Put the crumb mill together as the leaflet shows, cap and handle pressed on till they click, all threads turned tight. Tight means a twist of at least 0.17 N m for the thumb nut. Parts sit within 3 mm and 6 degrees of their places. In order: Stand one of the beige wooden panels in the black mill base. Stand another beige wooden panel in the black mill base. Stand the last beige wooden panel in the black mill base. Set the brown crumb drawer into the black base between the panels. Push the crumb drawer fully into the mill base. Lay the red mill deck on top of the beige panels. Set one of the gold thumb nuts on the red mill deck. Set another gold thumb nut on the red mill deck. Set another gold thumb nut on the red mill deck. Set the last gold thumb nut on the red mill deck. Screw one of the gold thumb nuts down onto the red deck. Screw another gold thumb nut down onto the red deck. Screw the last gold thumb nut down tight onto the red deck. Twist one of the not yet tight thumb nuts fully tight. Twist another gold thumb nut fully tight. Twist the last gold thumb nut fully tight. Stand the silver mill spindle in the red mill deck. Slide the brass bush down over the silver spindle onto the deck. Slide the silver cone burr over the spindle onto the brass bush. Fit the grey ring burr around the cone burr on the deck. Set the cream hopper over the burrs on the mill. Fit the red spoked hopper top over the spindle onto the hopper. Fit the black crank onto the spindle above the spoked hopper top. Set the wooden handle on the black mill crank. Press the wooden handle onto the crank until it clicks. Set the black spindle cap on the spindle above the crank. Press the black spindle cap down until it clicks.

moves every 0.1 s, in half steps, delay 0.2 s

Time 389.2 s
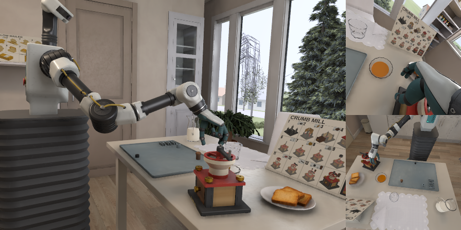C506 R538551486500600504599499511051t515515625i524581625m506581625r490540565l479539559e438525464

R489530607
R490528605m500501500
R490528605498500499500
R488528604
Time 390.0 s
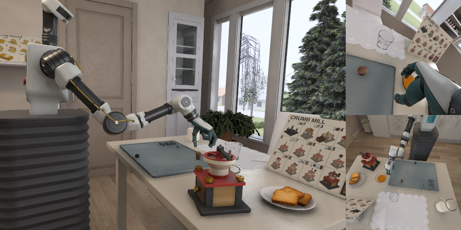C506 R534565530500600502600500510054t515512624i524582625m506582625r490540566l478539560e435538505

R490526598498500499500
R491522582
R492514560
R494506533
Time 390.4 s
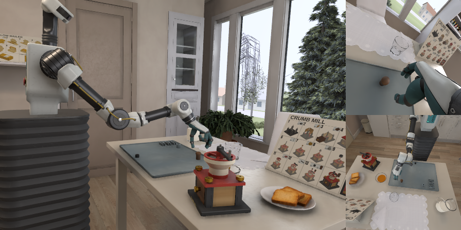C506 R532571552500600500600500509054t515512624i524582625m506582625r490540566l478539560e434535522

hold
hold
hold
hold
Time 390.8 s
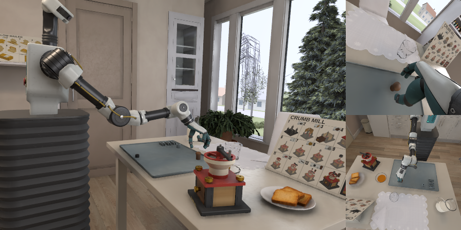C506 R532574560500600500600500509054t515512624i524582625m506582625r490540566l478539560e433532528

R498496499498500499500
R501498498
R501498498
hold
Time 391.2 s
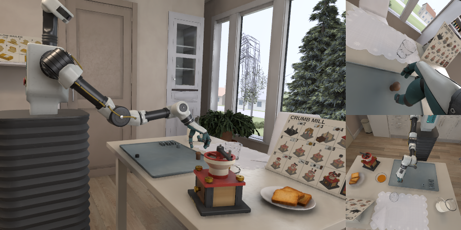C506 R532574560500600500600500509054t515512624i524582625m506582625r490540566l478539560e433532528

hold
hold
R497508500t500505500i500495500m500495500
R494522501
R494530501502500501500t500505500i500495500m500495500
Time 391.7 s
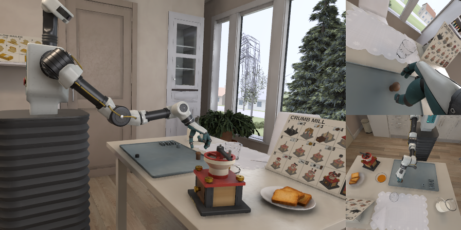C506 R532574560501600500600499509054t515512624i524582625m506581625r490540566l478539560e433532528

R497530500t500504500i500495500m500495500
R498524499t500504500i500495500m500495500
R497514500t500504500i500495500m500495500
Rt500504500i500495500m500495500
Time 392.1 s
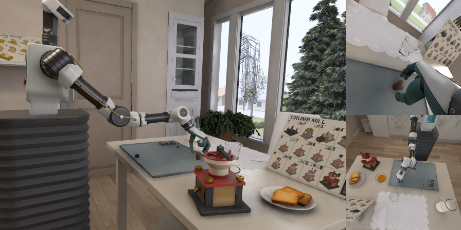C506 R532581560500600500600500509041t515518625i524575625m506575625r490540566l478539560e433533528

Rt500504500i500495500m500495500
R497496500t500504500i500495500m500495500
Rt500505500i500495500m500495500
Rt499505500i500495500m500495500
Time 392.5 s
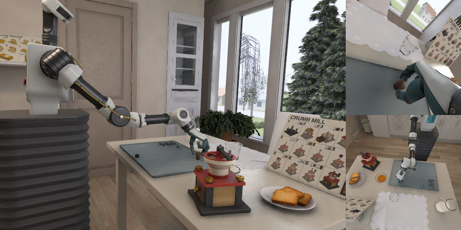C506 R532582560500600500600500509032t515522625i524570626m506569625r490540566l478539560e433533528

Rt499502500i500494500m500495500
Rt500503499i500498499m500499499
Rt501509498i499497499m500498499r500500499l501500499
R497494500t502515496i499497498m500496498r500500497l501500497
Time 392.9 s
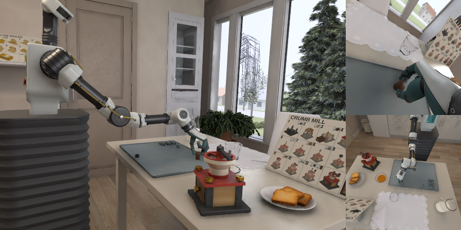C506 R532582560500600501600500509025t515524625i524564626m506564626r490540566l478539560e433533528

R497478500t502515496i499495498m500495498
R497462500i499493498m500493498r500500497
R497454500t501513497r500500497l501500498
R496458499l501500498
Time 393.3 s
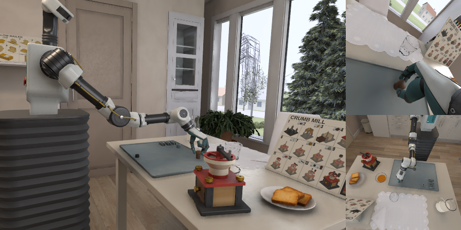C506 R532580560500600500600500509023t516527624i524565625m507565625r490540563l479539557e433533528

R498472499m499493497r500500497l500500498
Rr500500497l500500498
hold
R497496500r500501497l500501498
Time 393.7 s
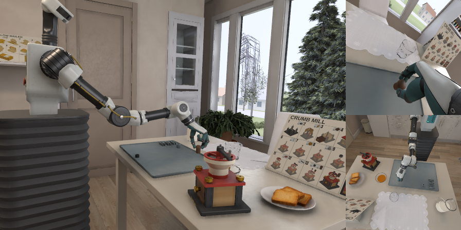C506 R532574560500600501600500509023t516527624i524565625m506565625r490540560l479539555e433532528

R497492498
R499476484500502500500
R500458466500504500500m500494498r499501499l500501499
R503452436500506500500
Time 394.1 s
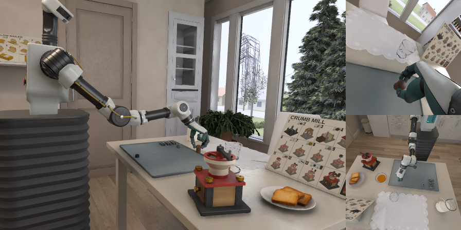C506 R532573559500600500600500509023t516526624i524565625m506565625r490541557l479540552e433532528

R504458410500508503500
R508458398500508503500r500502499l500501499
R506458397502508501500
R505460399502508501500
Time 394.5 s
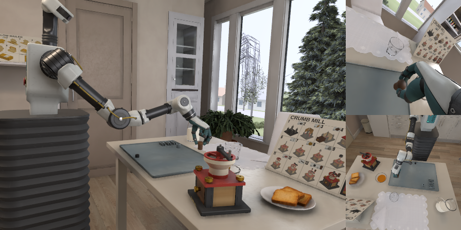C506 R533565544499600501600501504023t516527624i524565625m506565625r490541557l478541552e435534520

R506460397500508503500
R508458398500510503500
R506458397500510503500
R507460400502508501500
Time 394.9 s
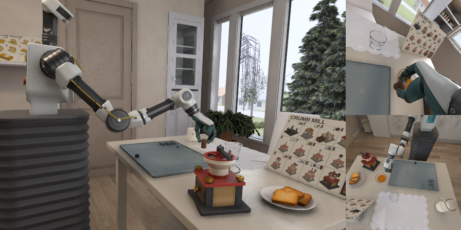C506 R535557523498600502600502498023t516527624i524565625m506565625r490543556l478542551e438535504

R508458398502508501500
R506458397502510501500
R506458397502510501500
R506460397502508501500
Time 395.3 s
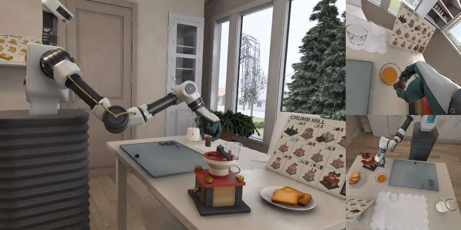C506 R537549501497600503600503491023t516527624i524565625m506565625r490543556l478542551e441531486

R506460397500508503500
R505458399500508503500
R508458398502510501500
R506458397502510501500
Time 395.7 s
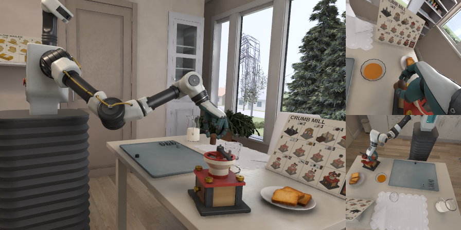C506 R539541479495600505599505485023t516527624i524565625m506565625r490543556l478542551e443523469

R506458397502508501500
R505458399502508501500
R505458399500510500500
R505458399500510500500
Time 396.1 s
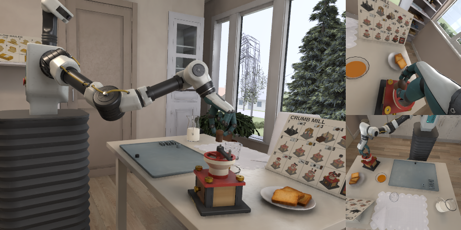C506 R541533457494600507598507479023t516527624i524565625m506565625r490543556l478542551e443512458

R507462400502508501500
R504474410502508501500
R502488423500508500500
R500508444
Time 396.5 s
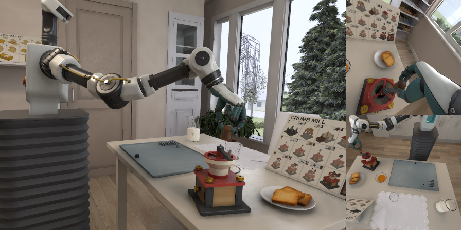C506 R543526435494599509596508473023t516527624i524565625m506565625r490543556l478542551e447501457

R498528472498502499500
R496534492
R494520498
hold
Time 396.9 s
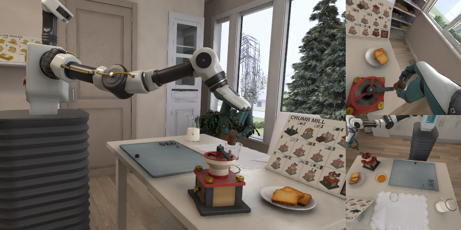C506 R544530425494599509595508470023t516527624i524565625m506565625r490543556l478542551e452493460

hold
hold
hold
R489496505498500499500
R486498510497500498500
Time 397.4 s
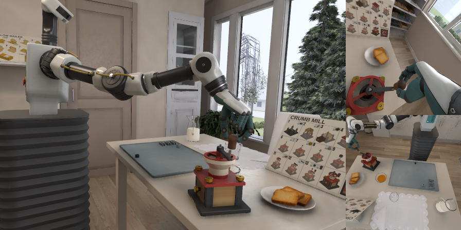C506 R545531425494599509595508470023t516527624i524565625m506565625r490543556l478542551e451495460

hold
R489496505
hold
hold
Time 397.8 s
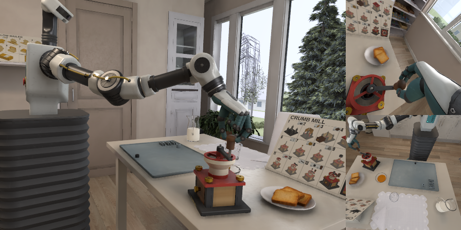C506 R543532425495600507595507469023t516527624i524565625m506565625r490543556l478542551e448499457

R494496501
hold
R494496501
R496494499498500499500
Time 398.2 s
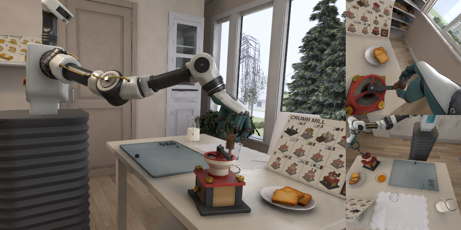C506 R543532426495600507595507469023t516527624i524565625m506565625r490543556l478542551e448499456

hold
hold
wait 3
R490496503
R489496505
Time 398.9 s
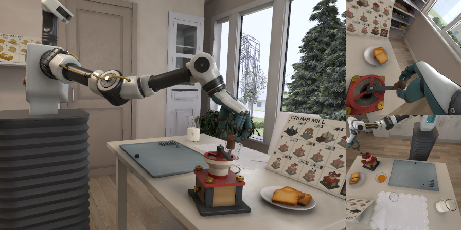C506 R544532425495600507595506469023t516527624i524565625m506565625r490543556l478542551e448499457

hold
R493494503
hold
hold
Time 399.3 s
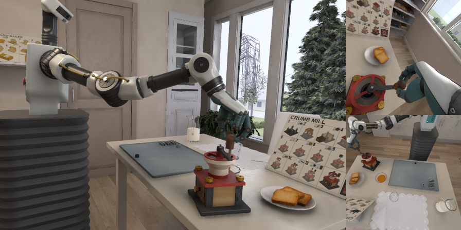C506 R543532426496600507595506469023t516527624i524565625m506565625r490543556l478542551e447499455

R496500502
R497504500501500498500
R497506500
R494506501
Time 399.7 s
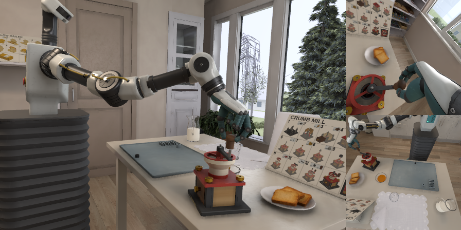C506 R543532426495600507595506469023t516527624i524565625m506565625r490543556l478542551e447499456

R493502503
Rt500513497m500493497
hold
hold
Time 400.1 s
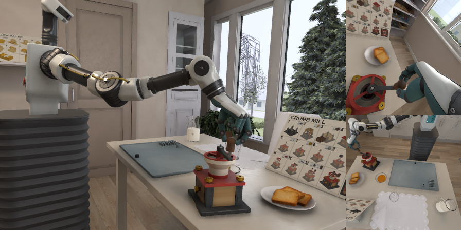C506 R544534426496600507595506469023t516527624i524565625m506565625r490543556l478542551e447500456

R493506503
R493514503
R493518503
R493514503
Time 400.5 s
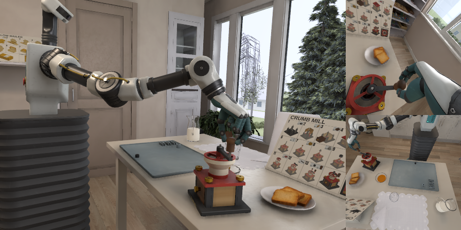C506 R544534426496600507595506469023t515526624i524564625m506564625r490543556l478542551e447500455

R492508504
hold
hold
hold
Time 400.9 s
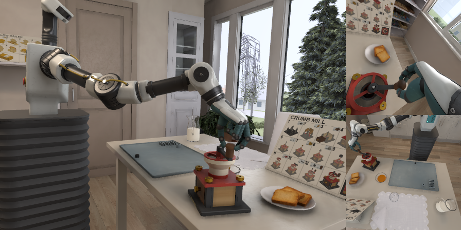C506 R543538426496600507595506469023t515526624i524564625m506564625r490543556l478542551e446502455

Rt501510498i499495499m500495498
R494494501t500503500i500498500m500498500
Rt500499500i500501500m500501500
R493490503t500497500i500503500m500503500
R493470503t500495500i500505500m500505500
R494448501t500495500i500508500m500508500r500498504l501498502
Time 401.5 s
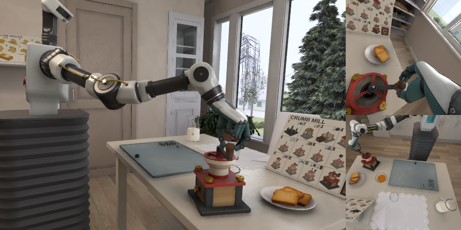C506 R543538426496600507595506469025t515525625i524565626m506565625r490543556l478542551e446502455

R494440501t500497500i500506500m500506500r500499504l500499503
R493446503m500503500r500498507l500499504
R493466503t500501500l500499503
Rr500500504l501498504
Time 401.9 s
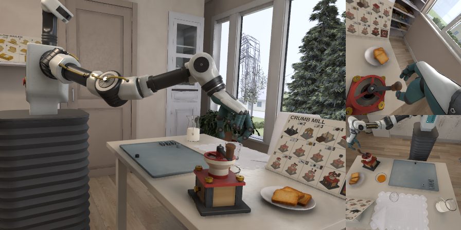C506 R543530426496600507595506469037t515520625i524572625m506573625r490541559l478541553e447499455

Rr500500502
Rr500500502l501499504
Rt500506500i500495500m500495500r500499502
R493494503
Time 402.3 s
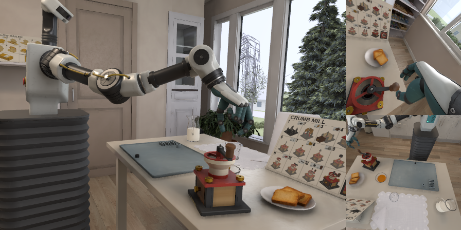C506 R543526426496600507595506469037t515521625i524573625m506573625r490541564l479539557e448497456

Rt500506500i500495500m500495500
R494498501t500505500i500495500m500495500
R494506501t500505500i500495500m500495500
R494510501t500505500i500495500m500495500
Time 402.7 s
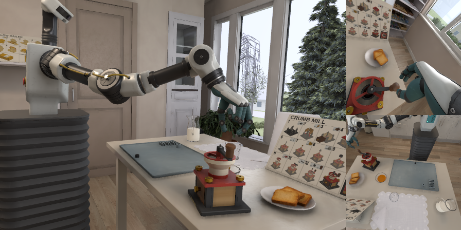C506 R543526426496600507595506469027t515526625i524568625m506568625r490540566l479539560e448497456

R494510501t500505500i500494500m500495500
R494508501t500505500i500495500m500495500
R493508503t500505500i500494500m500495500
R493508503t500505500i500494500m500495500
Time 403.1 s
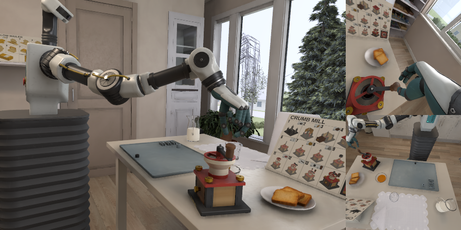C506 R543528426496600507595506469015t515532625i524562626m506562625r490540566l479539560e448498456

R493508500t500506500i500494500m500495500
R494510501t500506500i500494500m500495500
R494510501t500505500i500495500m500495500
R494510501t500506498i499497499m500498499
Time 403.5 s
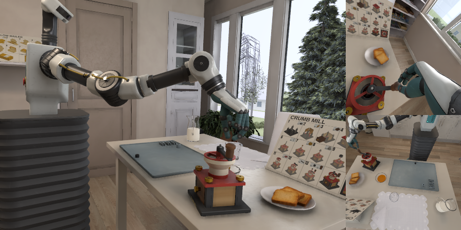C506 R543531426496600507595506469003t515538625i524555626m506556625r490540566l479539560e447499455

R493508500t502516493i498492496m499493496r500501498l500501498
R494510501t503527488i496487494m499488493r500500497l501500497
R494512501t503522491i497489495m499490495
R494518501t502514495i498492497m500494497r500500497l501500497
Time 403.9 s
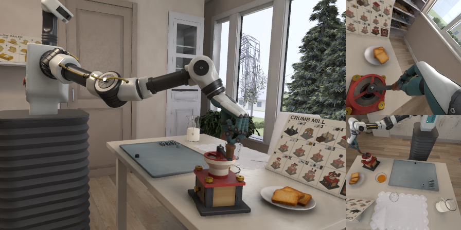C506 R543534425496600507595506469000t515544624i524551625m506552625r490540565l479539559e447500455

R496526499t501507498i499494498m500496499r500500497
R497532498t501504498i499495498m501498499r500501498l500501499
R497538500
R497540505t501505498i499493498m500495498r500501500
